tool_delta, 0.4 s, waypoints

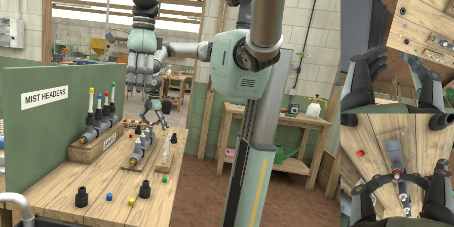R -62 374 1305, 0 100 -4, 96 -1 -26, 17, tips 0 -19 129, 23 90 139, 0 16 131, -23 82 143. L -78 86 689, 1 100 0, -14 0 99, 47, tips 0 33 144, 23 -31 147, 0 -31 147, -23 -31 147. Base. Camera 483, 3 22 97, 99 -12 0

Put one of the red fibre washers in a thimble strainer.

R500501504500500500485t500503499i500502500m500495498r500500500 L500500500500501500501t500500500i500500500m500500500r500500500 B500500500
